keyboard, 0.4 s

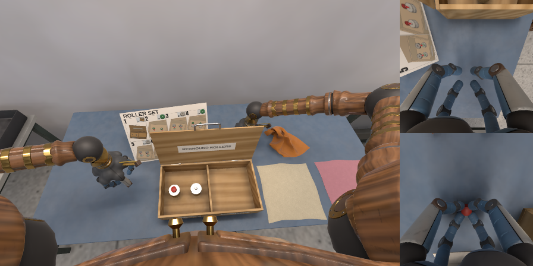R 252 903 494, 0 100 0, -66 0 -75, 19, tips 0 -20 178, 20 0 178, 0 19 178, -20 0 178. L -341 765 233, 1 100 0, 75 -1 -66, 33, tips 0 27 179, 27 0 179, 0 -26 178, -27 0 179. Base. Camera 923, 0 86 52, 100 0 0

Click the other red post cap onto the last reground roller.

R> d7 r24 w7 x15
